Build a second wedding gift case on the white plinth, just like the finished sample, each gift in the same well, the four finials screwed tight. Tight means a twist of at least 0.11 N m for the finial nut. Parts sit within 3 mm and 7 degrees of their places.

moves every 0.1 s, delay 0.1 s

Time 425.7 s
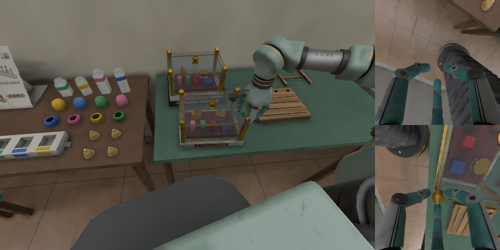C552 R557614347503600496528503596032t500476646i521512646m480512646e616548314 L395591265500600500546500589035t500525646i521487647m478487647e356539207

Rt500504500i497498500m504498500
R500500499501497501500t500503500i501501500m501499500
R500500498501505501500t500504499i495497498m505497498
R500500499500514500500t500507497i490494495m510494495e500498500
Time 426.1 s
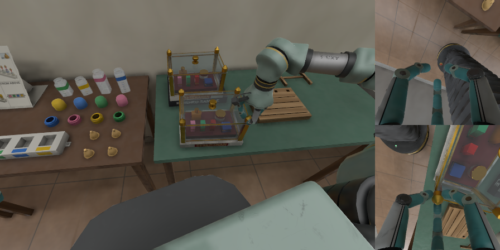C552 R557614347500600500516500599023t500482646i517509646m482510647e617548313 L395591265500600500546500589035t500525646i521487647m478487647e356539207

R500500499500528500500i489493494m511494494
R500499499500540500500t500506497i490495495m510494495
R500499499500554500500
R500499499500565500500
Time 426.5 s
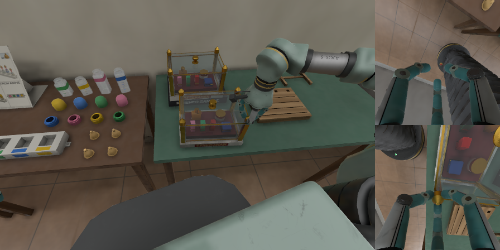C552 R557615347500600500538500592020t500483646i516508646m484510646e617548313 L395591265500600500546500589035t500525646i521487647m478487647e356539207

R500499499500571500500
R500499499500575500500t500507497i488495495m510493495
R500499499500576500500t500508496i486494494m512492494
R500499499500576500500t500510496i485493493m513491493e500504501
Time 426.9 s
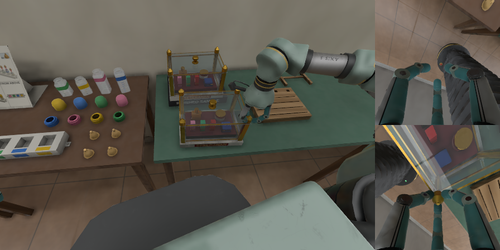C552 R557615347500600500590500545020t500483646i516508646m484510646e617549312 L395591265500600500546500589035t500525646i521487647m478487647e356539207

R500499498500576500500
R500499498500576500500i485494492
R500499498500576500500t500509495
R500500498500576500500
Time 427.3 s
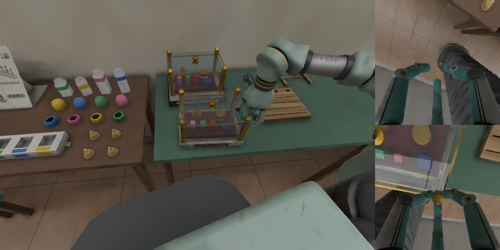C552 R557615347500600500594500465019t500484646i516508646m484510646e618551312 L395591265500600500546500589035t500525646i521487647m478487647e356539207

R500499498500576500500
R500499498500576500500e501502500
R500499498500577500500
R500499498500577500500
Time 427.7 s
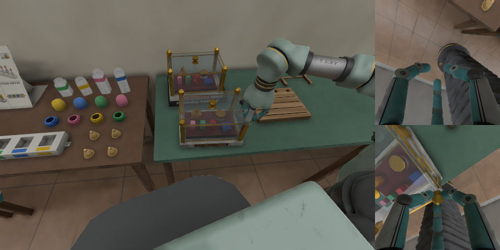C552 R557615347500600500539500408019t500483646i516508646m484509646e618553312 L395591265500600500546500589035t500525646i521487647m478487647e356539207

R500499498500576500500
R500499498500576500500
R499499498500576500500
R499499498500576500500
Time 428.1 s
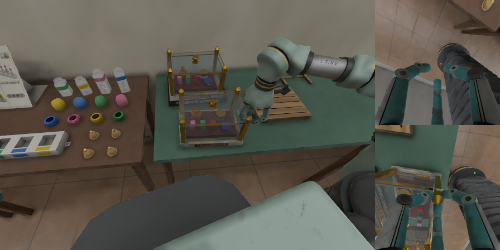C552 R557614347500600501459500409019t500483646i515508646m484509646e618554312 L395590265500600500546500589035t500525646i521487647m478487647e356539207

R499499499500576500500
R500499499500576500500
R500499499500576500500
R500499499500575500500e500504500
